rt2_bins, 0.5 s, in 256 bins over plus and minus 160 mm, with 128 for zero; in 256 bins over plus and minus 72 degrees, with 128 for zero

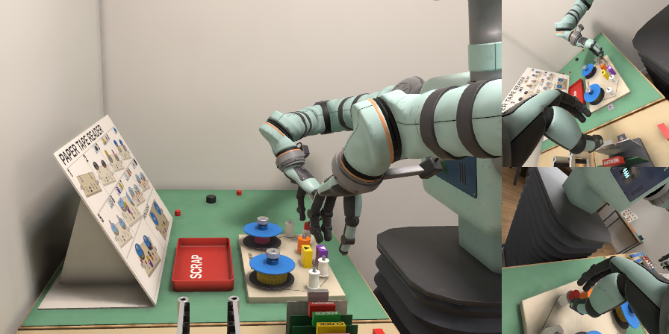R 313 -183 75, 0 0 -100, -50 86 0, 21, tips 13 23 105, 20 56 106, 5 56 105. L 352 171 173, 0 0 -100, -35 94 0, 33, tips 13 -17 104, 18 -62 105, 3 -62 105. Base. Camera 530 802 438, -9 -97 -25, -100 8 3

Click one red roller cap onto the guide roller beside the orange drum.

0 128 127 119 128 128 128 198 128 131 128 128 125 128 128 126 128 128 128 128 128 128 128 151 128 128 128 128 128 128 128 128 128 128 128 128
